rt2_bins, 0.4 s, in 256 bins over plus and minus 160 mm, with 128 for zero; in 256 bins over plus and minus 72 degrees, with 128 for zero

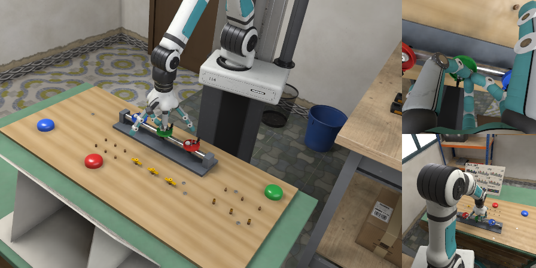R 457 -130 89, 0 0 -100, -81 -59 0, 6, tips 0 -10 132, 102 -33 138, 7 9 132, -7 10 132, -102 -33 138. Base. Camera 1396 268 812, -78 -21 -58, -34 93 12

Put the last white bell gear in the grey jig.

0 128 128 127 128 128 128 255 128 128 128 128 128 129 127 127 128 129 127 128 128 128 129 128 128 128
